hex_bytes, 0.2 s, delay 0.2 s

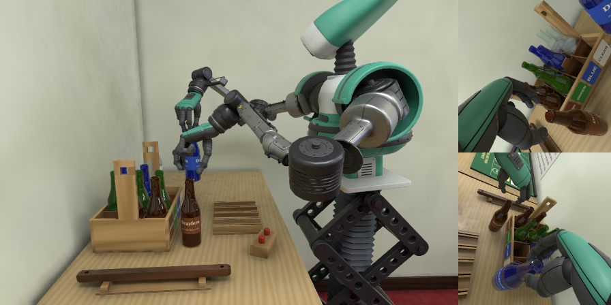R -134 152 1068, 0 100 1, -44 1 -90, 20, tips 15 29 124, 24 63 125, 6 65 125, -10 43 56, -22 42 51. L -110 222 819, -23 94 -24, 91 12 -39, 42, tips 15 -18 124, 24 -75 125, 6 -75 126, -10 -40 66, -21 -39 60. Base. Camera 1238, 0 21 98, 100 1 0

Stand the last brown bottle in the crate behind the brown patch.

7ECA1C7987FF8018D8F238008008008008008008008008008008008008008008008008008008008008008F1800800800800800800800800800800800800800800800800800800
